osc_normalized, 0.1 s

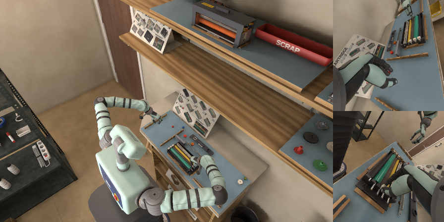R 464 -114 72, 0 1 -100, 2 100 1, 0, tips 13 30 105, 13 47 106, 5 38 54. L 466 301 151, 0 -1 -100, -71 71 -1, 18, tips 13 -24 105, 18 -55 105, 3 -54 105. Base. Camera -93 -564 1418, 40 53 -74, 78 -63 -3

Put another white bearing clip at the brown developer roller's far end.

[0.001, 0.000, -0.009, 0.000, 0.000, 0.000, 1.00, 0.000, 0.000, 0.000, 0.000, 0.000, 0.000, 0.000, 0.000, 0.000, 0.000, 0.000, 0.000, 0.000, 0.000, 0.000, 0.56, 0.000, 0.000, 0.000, 0.000, 0.000, 0.000, 0.000, 0.000, 0.000, 0.000, 0.000, 0.000]
